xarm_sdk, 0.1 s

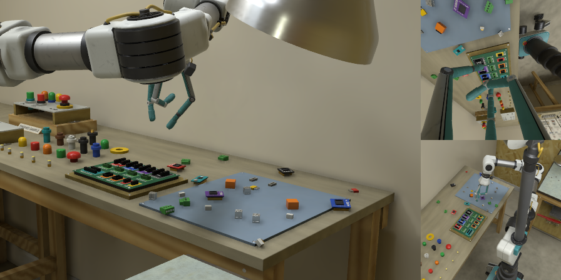R 426 -282 169, 3 32 -95, -73 66 19, 53, tips 0 -27 200, -39 -22 138, -23 13 200. Base. Camera -449 -1243 418, 72 66 -22, 67 -74 2
arm.set_servo_cartesian([426.1, -282.3, 169.3, 168.5, 14.6, -134.9])
arm.set_gripper_position(257)
arm.move_thumb(0.0, -26.7, 199.8)
arm.move_index(-39.1, -22.2, 138.3)
arm.move_middle(-23.3, 13.5, 199.6)
base.move(0.0, 0.0, 0.0)

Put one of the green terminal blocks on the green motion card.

arm.set_servo_cartesian([395.8, -328.9, 130.6, 172.3, 26.5, -112.5])
arm.move_thumb(0.0, -26.7, 199.1)
arm.move_index(-39.1, -22.2, 133.3)
arm.move_middle(-23.3, 13.5, 199.5)
base.move(-0.1, 0.3, 0.0)
